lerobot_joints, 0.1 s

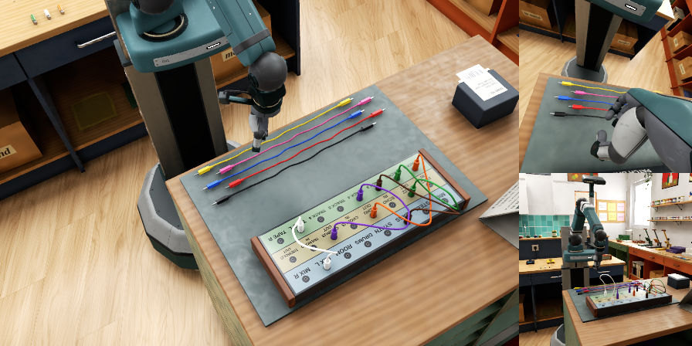R joints -15 28 105 56 -137, 510 83 174, 41 -32 -85, -78 36 -51, 13, tips 17 27 106, 17 67 108, 7 44 74. Torso joints 706. Base. Camera 1245 -135 1147, -56 16 -81, 38 92 -7
{"j1.pos": -14.7, "j2.pos": 27.7, "j3.pos": 105.1, "j4.pos": 55.5, "j5.pos": -136.6, "grip.pos": 14, "thumb_x.pos": 17.4, "thumb_y.pos": 27.3, "thumb_z.pos": 106.2, "index_x.pos": 17.2, "index_y.pos": 67.0, "index_z.pos": 107.7, "middle_x.pos": 6.6, "middle_y.pos": 43.9, "middle_z.pos": 73.9, "t1.pos": 705.6, "forward.pos": 0.0, "left.pos": 0.0, "turn_left.pos": 0.0}

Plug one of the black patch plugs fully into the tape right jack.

{"j1.pos": -7.8, "j2.pos": 37.2, "j3.pos": 95.0, "j4.pos": 72.4, "j5.pos": -154.1, "grip.pos": 13, "thumb_x.pos": 16.7, "thumb_y.pos": 26.8, "thumb_z.pos": 106.4, "index_x.pos": 16.9, "index_y.pos": 66.7, "index_z.pos": 108.1, "middle_x.pos": 6.6, "middle_y.pos": 44.0, "middle_z.pos": 74.0, "t1.pos": 705.5, "forward.pos": 0.0, "left.pos": 0.0, "turn_left.pos": 0.0}
